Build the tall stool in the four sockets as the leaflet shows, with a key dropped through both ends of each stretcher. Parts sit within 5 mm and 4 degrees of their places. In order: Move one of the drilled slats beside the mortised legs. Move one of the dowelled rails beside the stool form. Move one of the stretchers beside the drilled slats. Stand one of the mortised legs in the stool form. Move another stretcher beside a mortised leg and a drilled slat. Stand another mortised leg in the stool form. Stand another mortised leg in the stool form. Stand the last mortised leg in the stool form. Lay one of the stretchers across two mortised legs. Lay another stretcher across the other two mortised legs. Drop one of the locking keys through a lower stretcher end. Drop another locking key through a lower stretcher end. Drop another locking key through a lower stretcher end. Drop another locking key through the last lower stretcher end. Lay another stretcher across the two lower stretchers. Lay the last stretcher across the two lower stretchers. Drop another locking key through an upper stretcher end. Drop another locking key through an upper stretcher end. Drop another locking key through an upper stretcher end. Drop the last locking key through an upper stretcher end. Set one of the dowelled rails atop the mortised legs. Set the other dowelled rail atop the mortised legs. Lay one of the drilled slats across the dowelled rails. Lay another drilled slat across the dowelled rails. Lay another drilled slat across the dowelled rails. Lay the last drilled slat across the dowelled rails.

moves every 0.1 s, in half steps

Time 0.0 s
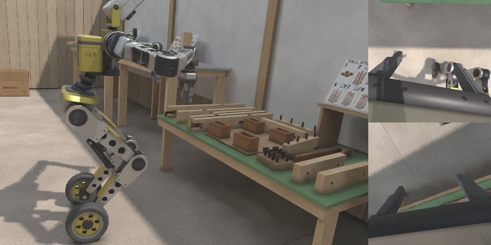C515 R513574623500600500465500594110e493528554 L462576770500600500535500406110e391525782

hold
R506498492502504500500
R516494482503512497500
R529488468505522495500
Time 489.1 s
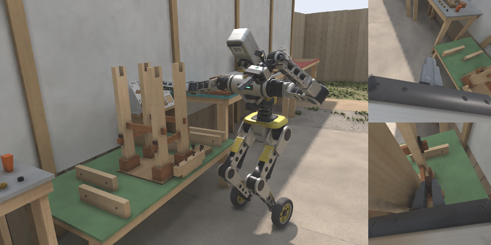C516 R417610760455557432417500555011e513588789 L556552548421553469461496592000e654569581

R500510500
R500510500
R500508500
hold
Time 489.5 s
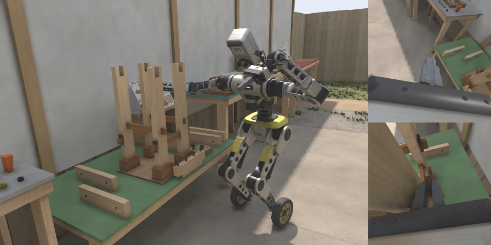C516 R417612760455557431416500555011e513589789 L556552548421553469461496592000e654569581

hold
hold
R500514500
R500530500
R500538500
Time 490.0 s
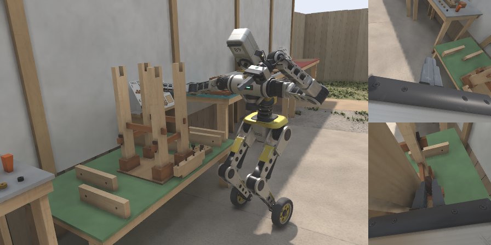C516 R418614760455557432416500555011e514591788 L556552548421553469461496592000e654569581

R500534500
R500526500
R500520500
R500514500
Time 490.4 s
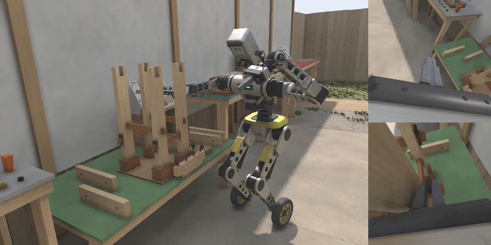C516 R418621760455557431416500555011e514593787 L556552549421553469461496592000e654569581

R500510500
hold
hold
hold
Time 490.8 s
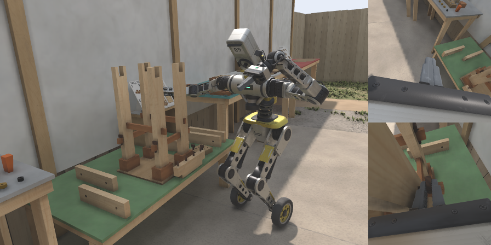C516 R418623760455557432416500555011e514594787 L556552548421553469461496592000e654569581

R500500500500500500510
R500500500500500500508
hold
hold
R503496505
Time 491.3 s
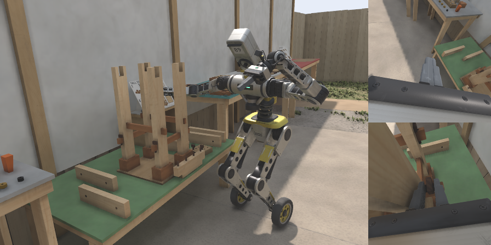C516 R418623760455557432416500555019e514594787 L556552548421553469461496592000e654569581

R508490514
R513482520
R518478525
R515482521
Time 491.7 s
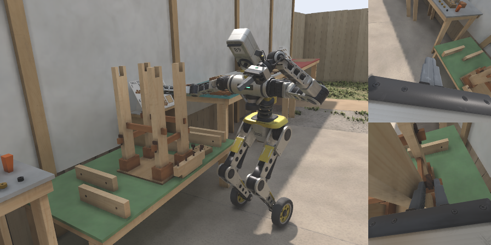C516 R420619764455557432417500555019e516593790 L556552548421553469461496592000e654569581

hold
R502498500
hold
R500500500
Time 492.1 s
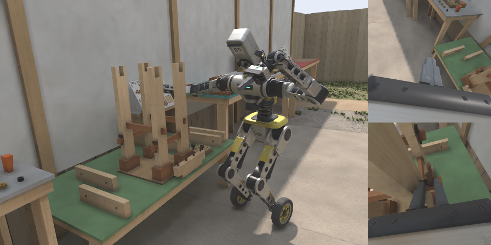C516 R421618765455557432417500555019e517593790 L556552548421553469461496592000e654569581

R494504499500500500481
R481504503
R475506506
R474506510
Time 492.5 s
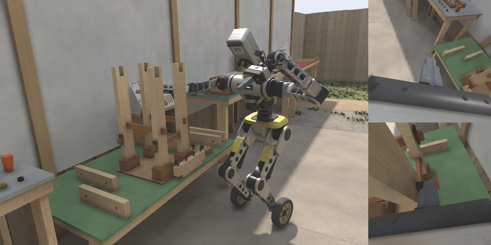C516 R418619765455557431416500555000e513591788 L556552548421553469461496592000e654569581

R477508504
R480512488
R483520479
R485518479
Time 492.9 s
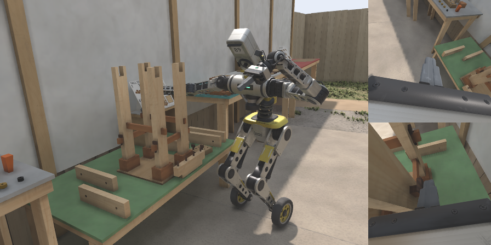C516 R414622764455557431416500555000e508590782 L556552548421553469461496592000e654569581

R493512483
R504506487
R514502488e525498531
R518502487
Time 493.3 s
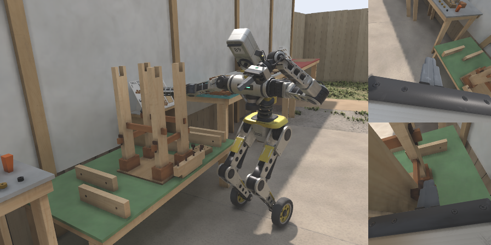C516 R413623761455557431417500555000e510591784 L556552548421553469461496592000e654569581

R519502485
R518502487
R516502489
R512502492
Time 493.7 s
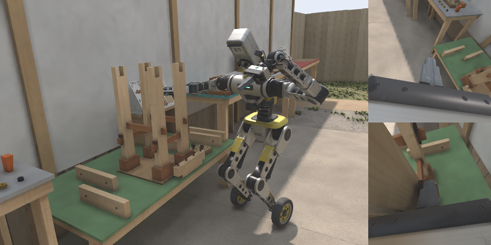C516 R418623758454557432417500555000e514591789 L556552548421553469461496592000e654569581

R507502495
R504502499
hold
hold
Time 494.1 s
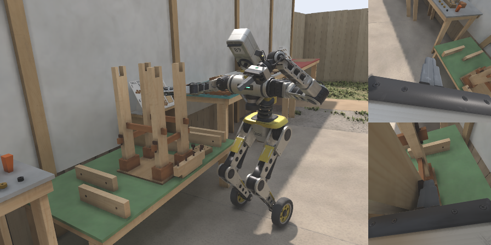C516 R419623758454557432417500555000e516591790 L556552548421553469461496592000e654569581

hold
hold
R502502498
hold
hold
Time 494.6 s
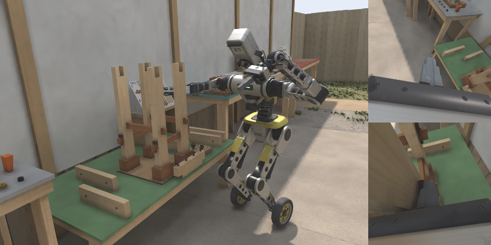C516 R419623757454557432417500555000e516591790 L556552549421553469461496592000e654569581

hold
R502502498
R505502497
hold
hold
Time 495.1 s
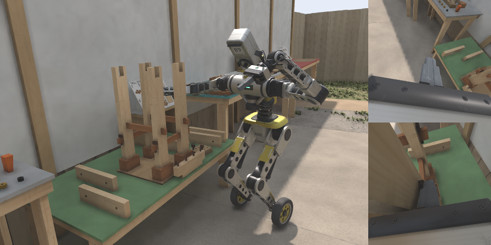C516 R419623757454557432417500555000e516592791 L556552549421553469461496592000e654569581

hold
R493502503
R488500510
R498490524
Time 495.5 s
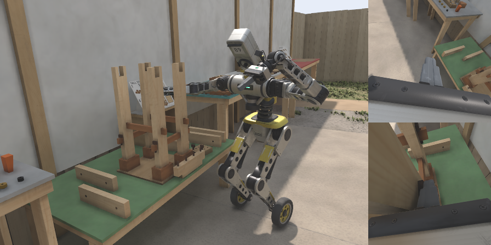C516 R418623758455557431416500555000e515591789 L556552548421553469461496592000e654569581

R513476533
R520470538
R519472534
R511482520
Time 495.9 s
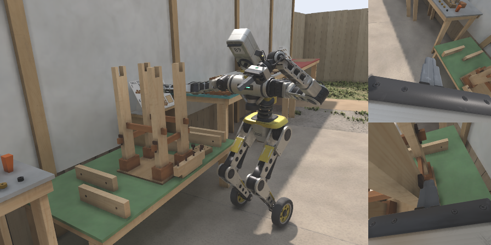C516 R421618765455557432417500555000e518590792 L556552548421553469461496592000e654569581

hold
R500500502
hold
R500496502 L500502502
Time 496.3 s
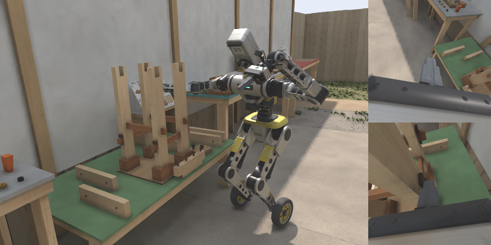C516 R422617766455557432417500555000e518590793 L556552548421553469461496592000e654569581

R493482505498502502500 L492516509497504493500
R488464512493506505500 L485536518492508486500
R481444519490510510500 L475556528489514482500
R477430527488510512500 L472568536486516477500
